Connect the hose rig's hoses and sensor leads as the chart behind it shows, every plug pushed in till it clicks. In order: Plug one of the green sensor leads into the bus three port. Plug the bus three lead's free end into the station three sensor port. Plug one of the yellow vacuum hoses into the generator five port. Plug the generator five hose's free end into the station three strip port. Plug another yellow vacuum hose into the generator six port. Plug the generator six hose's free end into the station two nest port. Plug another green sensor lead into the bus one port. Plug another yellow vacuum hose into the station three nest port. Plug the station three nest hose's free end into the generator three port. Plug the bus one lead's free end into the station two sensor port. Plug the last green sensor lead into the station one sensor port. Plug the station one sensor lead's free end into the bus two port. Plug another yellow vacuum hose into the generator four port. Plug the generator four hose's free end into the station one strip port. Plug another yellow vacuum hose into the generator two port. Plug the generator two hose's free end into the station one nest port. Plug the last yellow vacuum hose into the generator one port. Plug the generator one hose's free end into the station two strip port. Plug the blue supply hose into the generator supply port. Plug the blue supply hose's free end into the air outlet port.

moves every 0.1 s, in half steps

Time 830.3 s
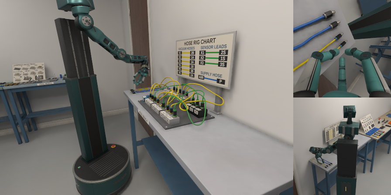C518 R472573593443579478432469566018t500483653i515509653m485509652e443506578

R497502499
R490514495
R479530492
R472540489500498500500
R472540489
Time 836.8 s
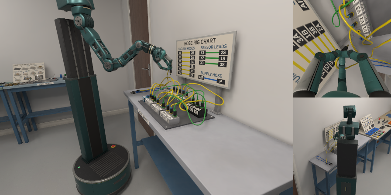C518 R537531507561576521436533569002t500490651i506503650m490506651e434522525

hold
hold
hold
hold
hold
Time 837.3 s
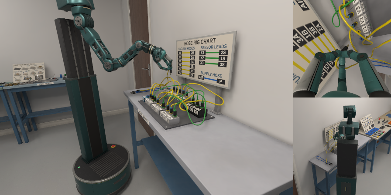C518 R537531506561576521436533569002t500490651i506503650m490506651e434522525

R496522500505496497500
R493546500510494496500
R492566498508494497500
R497572499505496497500
R502572499
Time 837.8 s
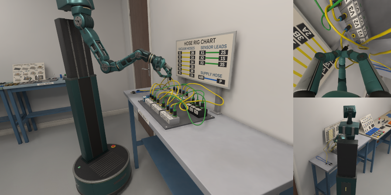C518 R536546507562574528433530568002t500490651i506503650m490506651e429525525

R504562500
R508546502
R511532503
R507516500
hold
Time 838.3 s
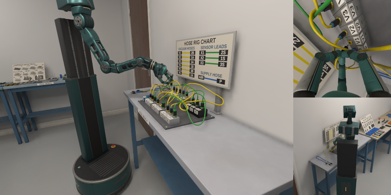C518 R538555507562573528433531568002t500490651i506503650m490506651e429525525

R500500500
hold
hold
hold
hold
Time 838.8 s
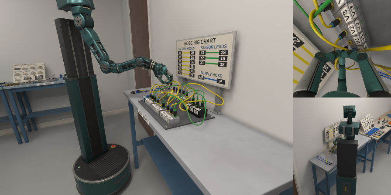C518 R538555507562573527434531568002t500490651i506503650m490506651e429525526

hold
R500504500
R502508499498500501500
R502510499
R500508500
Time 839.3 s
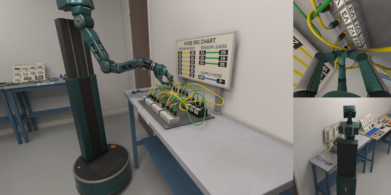C518 R538556507562574527433531568002t500490651i506503650m490506651e429525526

R500508500
R500510500
R500512500
R497514499
R497516499501502502500
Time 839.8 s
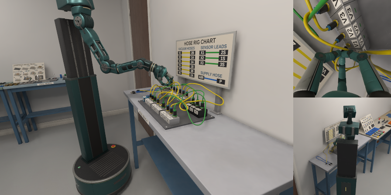C518 R538558507562574527434531568002t500490651i506503649m490506651e429525526

R498520501
R501522502
R500524500
R500518500
hold
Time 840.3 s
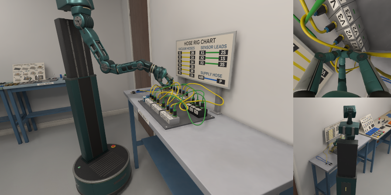C518 R538560506563573527434531569002t500490651i505503649m490506651e429525526

hold
R498514501
R498506501
R499496503499498506500
R501494502492496514500t500502499i501500500m503498498
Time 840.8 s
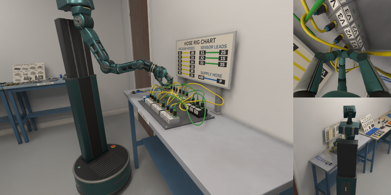C518 R538559507560575526433530568002t500490651i506503649m490506651e429525526

R504494502489494524500t500498500i505503502m499500500
R506494501485494528500t500495501i507504503m497502501
R507494503485494528500t500495501m497502501
R508494505485494528500i504502502
R510494505485492528500
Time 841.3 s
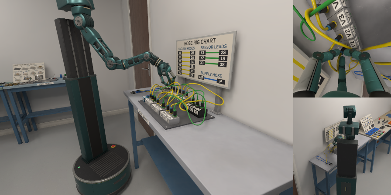C518 R539559507538591518423520560013t500484652i512507652m487507652e439520525

R510494505483492529500
R510494505483494529500
R510494505485494528500
R509494504485494528500t500503500i497498500m502499500
R507494503485494528500t500503499i495497498m504498498
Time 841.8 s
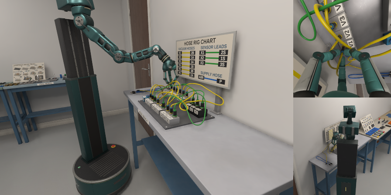C518 R540557508514599507416508554013t500485652i512507653m487507652e453509526

R505496504486494527500t500514493i481489488m518490489
R504498502492496517500t500502500i498499499m502499500
R503500501496498505500t500510495i487493492m513492492
R500502500t500520487i475486480m525485480
R497504499t500525483i470483473m531482473
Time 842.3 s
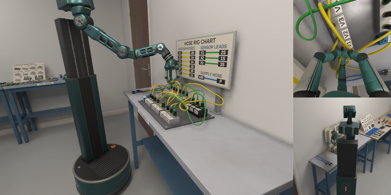C518 R540557508501600500414501551001t500490651i506504650m492505650e459502528

R499506498t500523485i472484476m528484476
R500510500i473484477m527484477
R500516500t500522486m527485478
R497522499i474485478
R496528500
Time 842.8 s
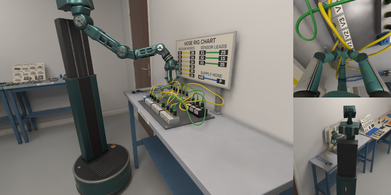C518 R541558508503600500414502551001t500490651i506504650m492505650e459502528

R496534500
R496536500i473485478
R494538499t500523485i473484477m528484477
R493538500t500524485i472484476m529484476
R494530499
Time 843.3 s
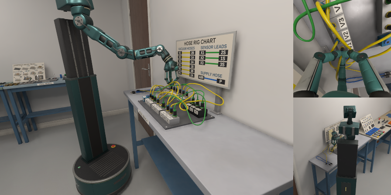C518 R540560508503600500414503551001t500490650i506503649m492504650e459502528

R493530500t500525484i471483475m529483475
hold
hold
R498512501
R501498502t500524484i472484475
R503494501t500518490i479488484m521488484
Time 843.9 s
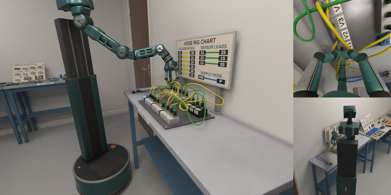C518 R540559508502600500414502551001t500490650i506503650m493504650e459502528

R500494500t500504497i495497496m506497496
R493484497t500494502i507504502m494503502
R486472492t500493502i509505502m492504502
R483456487502500496500t500493502i510506503m492504502
R478450488505500492500t500497501i505503502m495503501
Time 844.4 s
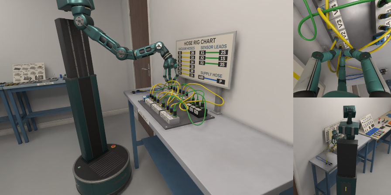C518 R538553507503600501414502551017t500483653i514508652m485509652e457505527

R474440485507500489500m498501501
R471430483511500484500t500501500m501500500
R471424483511500484500i499500500
R472430485509500485500
R483456492
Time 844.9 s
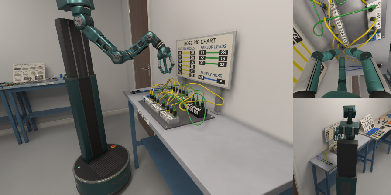C518 R531535503517598509415510552019t500483653i515509653m484509653e450511523

R493486497
R503498501
hold
hold
hold
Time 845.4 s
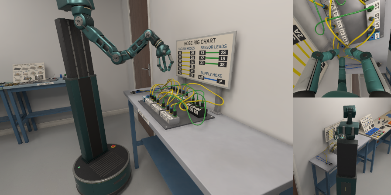C518 R531533503518598509415510552019t500483653i515509653m484509653e450510522

hold
hold
R483500522502502499500
R466500547503506501500
R452500567501512502500
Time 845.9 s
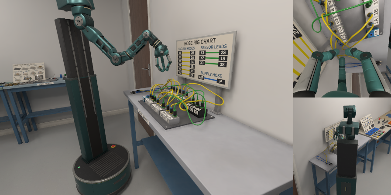C518 R527533507518598510416510553019t500483653i515509653m484509653e448513525

R446500576499516503500
R442502581502518503500
R440506582502518503500
R440512582502520503500
R440520582503522505500
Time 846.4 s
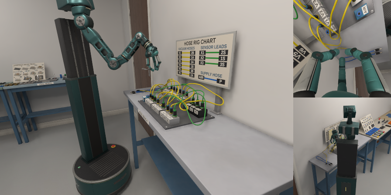C518 R512534528518598508426508567019t500483653i515509653m484509653e438521537

R440526582503522505500
R442532581501522506500
R444540577501522506500
R445548574503522505500
R448554572502522503500
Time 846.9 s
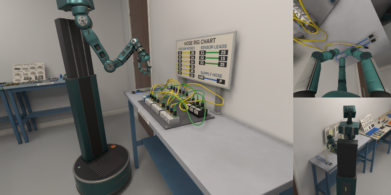C518 R497544549516598506441504581019t500483653i515509653m484509653e426527547

R449556569502520503500
R451560568502518503500
R453562565502516503500
R459562556502512503500
R466560544502508503500
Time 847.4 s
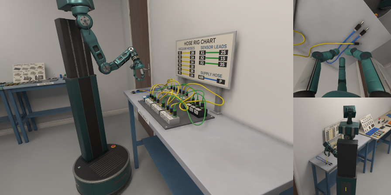C518 R485558566515599505454503589019t500483653i515509653m484509653e415530550

R479556527
R491550513
R498530504
R498510501
hold
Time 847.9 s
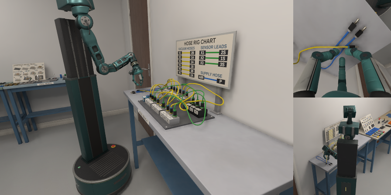C518 R481570571514599505456501590019t500483653i515509653m484509653e412531550

hold
R510524501499494503500
R519548500496490505500
R521556499494490506500
R516548499498492504500
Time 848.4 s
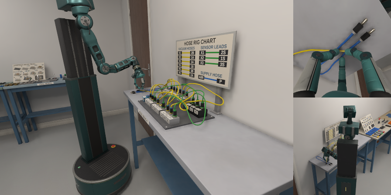C518 R484579571510599503450502587019t500483653i515509653m484509653e413531550

R510536501
R503526501500498500500
R500514500
hold
hold
Rt500503500i497498500m503498500
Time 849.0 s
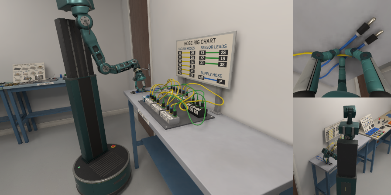C518 R485584571510599504449502586019t500483653i515509653m484509653e414531551

Rt500506500i495497500m505497500
Ri495497500m505497500
Ri497499499m503498499
Rt500505498i493496497m507496497
Rt500511495i486492492m514492492
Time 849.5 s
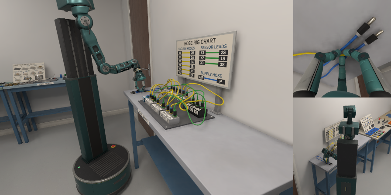C518 R485584571510599504449502586008t500488653i511506653m489506653e414531550

Rt500515491i480488487m520489487
Rt500515491
Rt500514493i483490489m517490489
R500496500
R500490500t500514493
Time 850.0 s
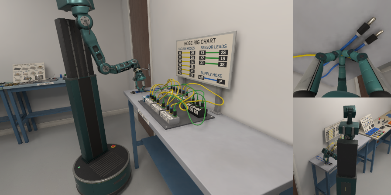C518 R485584571510599504449502586003t500490652i508505652m491505652e414531550

R500482500
R500478500t500512494i485491491m515491491
R500470500t500511494i487492492m514492492
R500462500t500510494i487493492m513492492
R500454500t500509495i489494493m512493493
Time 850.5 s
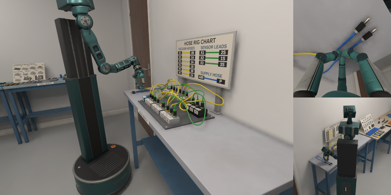C518 R485577571510599504449502586003t500490652i508505652m491505652e415530551

R500454500t500508496i490494494m511494494
R500470500m510494494
R500488500
Ri491495494
Rt500508496i491495495m510494495
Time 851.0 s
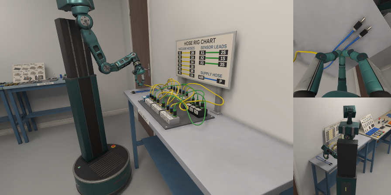C518 R485570571510599504449502586004t500490652i508505652m491505652e416530552

hold
hold
Rm509495495
Rt500507497
Ri492495495
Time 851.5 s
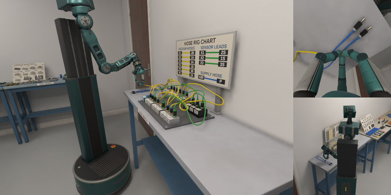C518 R485570571510599504449502586004t500490652i508505652m491505652e416530552

Rm508495496
Rt500506497i493496496m507496496
R501500490499494498500t500505498i494497497m506496497
R502500480499484498500t500504498i495497497m506497497
R503500475497478499500
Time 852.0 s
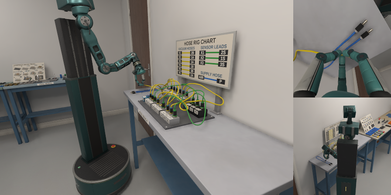C518 R485570570510599504446503584004t500490653i508505652m490506653e414530550

R502500473496474498500t500504498i496498498m505497498
R503498475498472497500t500503498m504497498
R504500476498472497500
R505500478495472496500i497498499
R502500477495472496500t500504498i495497497m506497497
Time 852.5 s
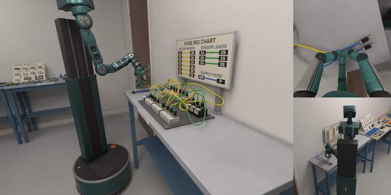C518 R486570563511599504428506569005t500490652i509505653m490506653e409532546

R502500477498472497500t500506498i493496496m508495496
R501500478498470497500
R502500480498470497500
R503500479496472498500t500504498i495497497m506496497
R503502479496472498500i496498498m505497497
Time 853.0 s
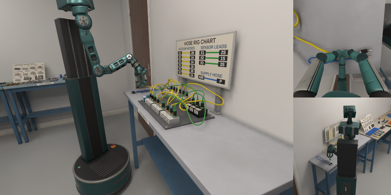C518 R487570557513599504411510544004t500490653i508505653m490506653e404533542

R502506477498472497500t500503499m505497498
R502510477498472497500i497498499m504498498
R504514481498472497500t500502499
R505520485498474497500
R504524491498478497500i498499499
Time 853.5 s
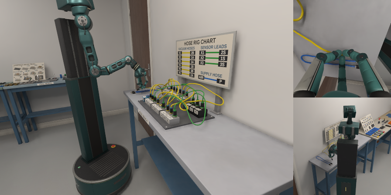C518 R488573552514599505403513520005t500490653i509505653m489506653e400534540

R504536495497486499500
R507550496
R509548499m504498499
R506536501
R504520502t500500499i500500499m502499498
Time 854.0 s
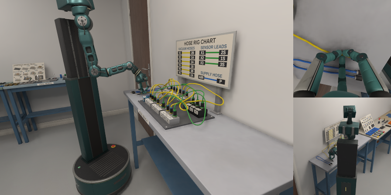C518 R490584551514599505402513513005t500490653i509505653m489506654e400534539

Rt500494500i505503500m497502499
Rt500490500i509505500m493504499
Rt500490500i510505500m493504499
Ri509505500m495503500
Ri507504500
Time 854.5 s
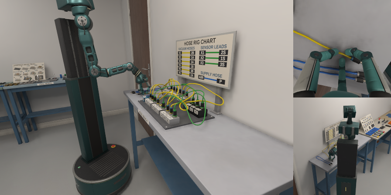C518 R490585551514599505402514513023t500479652i516509652m482510652e400534539

Ri506503501
R499500498
R499490498
R500476500500502500500
R501474502497506507500i499500501
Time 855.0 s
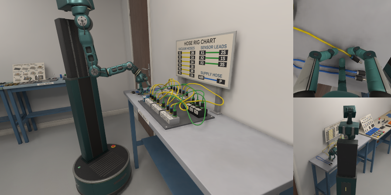C518 R490583551514599505402514514028t500479652i522512652m482510652e400534539

R503484501493510511500i497498500
R506490501492514517500
R504492502491518520500
R504492502488520522500
R504492502487522525500
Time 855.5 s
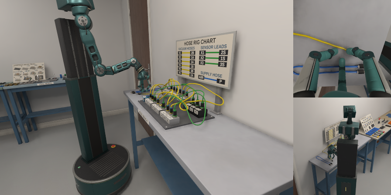C518 R490580551501600497403502525026t500479652i519511653m482511652e410532543

R504490502487524525500
R504490502487524525500
R504492502487522525500
R503492501487522525500
R504492500487522525500
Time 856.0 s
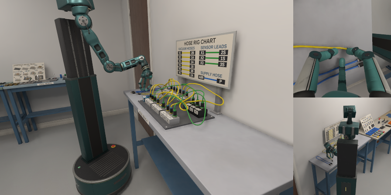C518 R490577551475596487414484548026t500479652i519511652m482511652e427526548

R506492501487522525500
R504492502487522525500
R504492502487522525500
R506492501489522524500
R504490500489520521500
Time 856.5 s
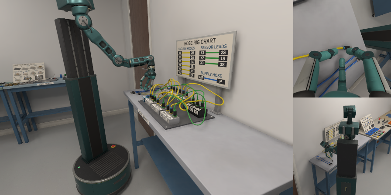C518 R491575552451586484431472567026t500479652i519511652m482511652e444516554

R503490501490516518500
R503492501492514514500
R503496501495508508500
hold
R500500500500500500500
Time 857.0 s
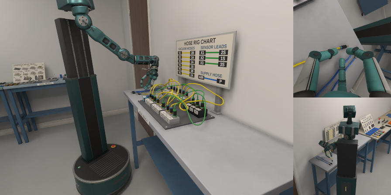C518 R491573552440579485441470575026t500479652i519511652m482511652e454507556

hold
hold
R500500496500508500500t500502500i499499500m502499500
R499500494501516497500t500502499i497498499m503498499
R500498493500524496500t500507497i491495496m509495496
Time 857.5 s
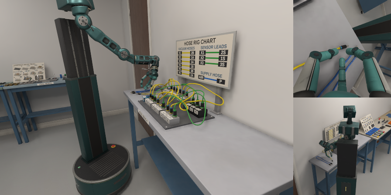C518 R491573551440579489445470578023t500480652i518510652m483510652e454506555

R500498493500528496500t500502499i498499499m503499499
R499498491500532496500t500506498i493496497m507496497
R497498492501532494500t500497502i503502502m496502502
R499498494502530496500t500501500i498499499m502499499
R500500493501528497500t500496502i504503502m495503502
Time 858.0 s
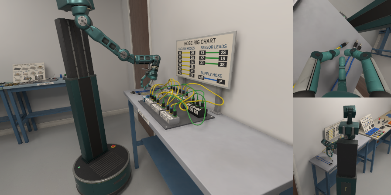C518 R491573550443582505467471590014t500483651i513508651m487507651e455507550

R500498493501524497500t500498501i503502502
R499498491499520498500m496502502
R499500494499512498500
hold
hold
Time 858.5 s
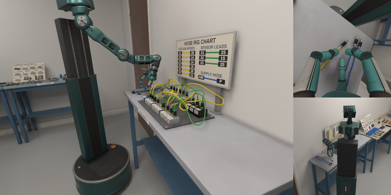C518 R491573548446583513481472594020t500482652i516509653m484509652e455507548

hold
R490514504
R479530508
R472540508
R472542508500498500500
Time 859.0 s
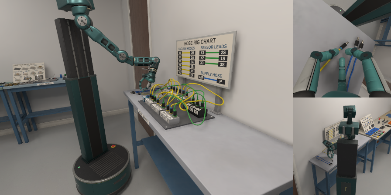C518 R488577550446583513480472594020t500482652i516509653m484509652e452510548

R480542505
R489538505
R497528502
R498522501
Rt500501502i496497500m502499501
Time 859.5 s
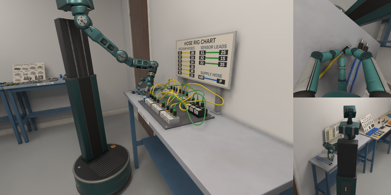C518 R485585550446583512479473594016t500486650i516509653m487508651e452510549

R497518502
Rt500500503i499500500m501500502
Rt500501502m502499501
R495518503t500501502
Rt500498501i495497498m501500500
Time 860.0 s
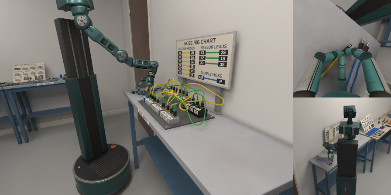C518 R485585550446583512480473594010t500490651i516509653m490506651e452509549

Rt500502499i490494496m505497498
hold
R495512503i490494496
R495504503
R497494502
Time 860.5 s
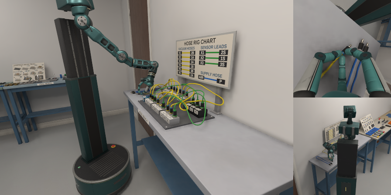C518 R485585550445583513480472594009t500490651i515508653m490506652e452510549

R497484502m505497497
R496474500
R497466499m506497497
R499462498
R502456499
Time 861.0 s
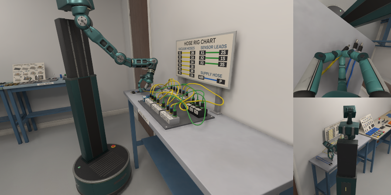C518 R484578551446583513479472594003t500490651i507504650m490506652e448513548

R500462500501500502500t500504498
hold
hold
hold
hold
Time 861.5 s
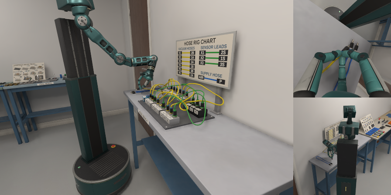C518 R484573551445583513480472594003t500490651i507504650m490506652e448514548

R501496497502496492500
R501490494502490485500
R501484490501486478500
R500480486500486474500
R502472480499484472500
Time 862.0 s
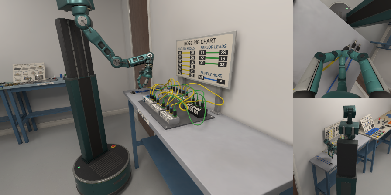C518 R485570549458590510468475591003t500490651i507504650m490506652e439520547

R505462474498482471500
R508454467493482469500
R507448462488484470500
R510440459484490470500
R513430452482498471500
